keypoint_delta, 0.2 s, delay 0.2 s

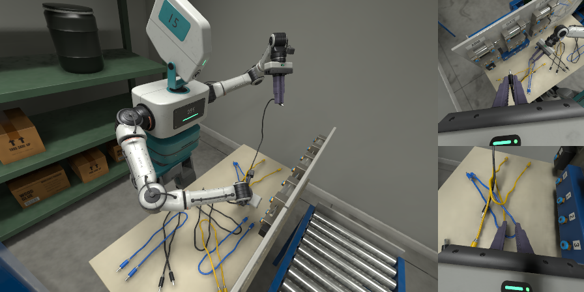R 247 741 620, 35 76 54, 84 0 -54, 24. L 329 342 871, 20 88 -43, -90 -1 -44, 13. Base. Camera 764, 8 59 80, 99 -14 0

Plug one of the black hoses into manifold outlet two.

R499503500496500502504500497 L522431509566498536530498541
